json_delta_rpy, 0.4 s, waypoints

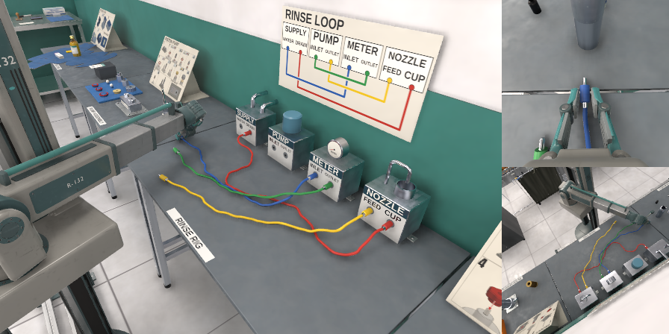R -226 769 21, -64 18 -74, 27 96 0, 20. Base. Camera 800 -63 726, -50 66 -56, 79 61 0

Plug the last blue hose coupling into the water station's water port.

{"arm": {"position": {"x": 0.1, "y": -0.1, "z": 0.0}, "rotation": {"roll": 0.1, "pitch": 0.8, "yaw": 0.1}, "grip": 0.00}, "base": {"forward": -0.1, "left": 0.1, "turn_left": 0.0}}
